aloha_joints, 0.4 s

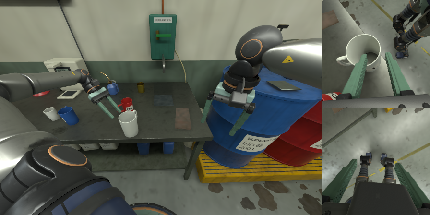R joints 114 4 -89 78 -67 97 -105, 409 35 1126, 0 0 -100, 0 -100 0, 80. L joints 27 106 -45 82 -31 88 -111, 305 476 1022, 8 -68 -73, -100 -10 -2, 38. Torso joints 365. Camera 110 50 1396, 63 45 -64, 58 -82 0
[0.467, 1.844, -0.791, 1.432, -0.548, 1.530, -1.936, 0.48, 1.983, 0.071, -1.555, 1.358, -1.176, 1.696, -1.825, 1.00, 0.365]

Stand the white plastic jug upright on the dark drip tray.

[0.465, 1.836, -0.803, 1.413, -0.538, 1.528, -1.934, 0.44, 1.983, 0.071, -1.555, 1.358, -1.176, 1.696, -1.825, 1.00, 0.365]
